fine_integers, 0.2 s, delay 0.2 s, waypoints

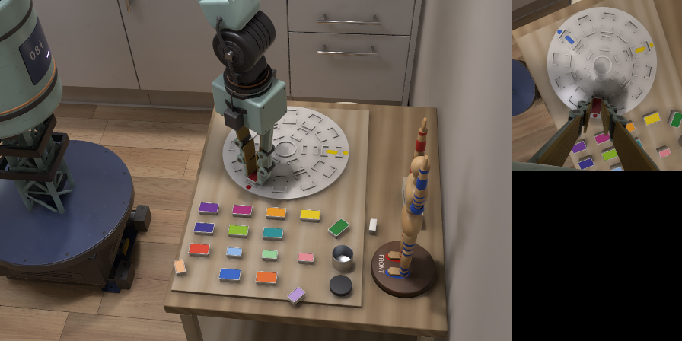R 704 -275 49, 0 0 -100, 87 -50 0, 23. Camera 903 -1215 1129, -14 65 -75, 99 14 -6
70393,-27453,4862,27203,15685,7,2298

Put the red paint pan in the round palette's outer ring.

70389,-27449,4842,27202,15686,9,3674
